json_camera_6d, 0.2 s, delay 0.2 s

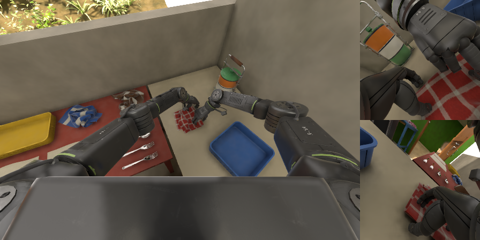R 122 10 751, 0 50 86, -92 33 -20, 44, tips 12 11 104, 20 68 105, 5 68 105, -8 34 55, -18 33 50. L 81 -77 801, 0 50 87, -91 36 -21, 44, tips 12 -11 104, 20 -68 105, 5 -68 105, -8 -34 56, -18 -33 50. Base. Head 0 60. Camera 1472, 0 -50 -87
{"right": {"position": [0.122, 0.010, 0.751], "rotation": [0.387, 0.797, -0.464, -0.922, 0.332, -0.198], "gripper": 0.044, "thumb": [0.012, 0.011, 0.104], "index": [0.020, 0.068, 0.105], "middle": [0.005, 0.068, 0.105], "ring": [-0.008, 0.034, 0.055], "little": [-0.018, 0.033, 0.050]}, "left": {"position": [0.081, -0.077, 0.801], "rotation": [0.417, 0.790, -0.450, -0.909, 0.362, -0.207], "gripper": 0.044, "thumb": [0.012, -0.011, 0.104], "index": [0.020, -0.068, 0.105], "middle": [0.005, -0.068, 0.105], "ring": [-0.008, -0.034, 0.056], "little": [-0.018, -0.033, 0.050]}, "base": [0.000, 0.000, 0.000], "head": [0.000, 1.046]}

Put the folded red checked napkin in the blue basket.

{"right": {"position": [0.122, 0.010, 0.751], "rotation": [0.387, 0.797, -0.464, -0.922, 0.332, -0.198], "gripper": 0.044, "thumb": [0.012, 0.011, 0.104], "index": [0.020, 0.068, 0.105], "middle": [0.005, 0.068, 0.105], "ring": [-0.008, 0.034, 0.055], "little": [-0.018, 0.033, 0.050]}, "left": {"position": [0.080, -0.075, 0.801], "rotation": [0.417, 0.789, -0.451, -0.909, 0.362, -0.206], "gripper": 0.044, "thumb": [0.012, -0.011, 0.104], "index": [0.020, -0.068, 0.105], "middle": [0.005, -0.068, 0.105], "ring": [-0.008, -0.034, 0.056], "little": [-0.018, -0.033, 0.050]}, "base": [0.000, 0.000, 0.000], "head": [0.002, 1.046]}
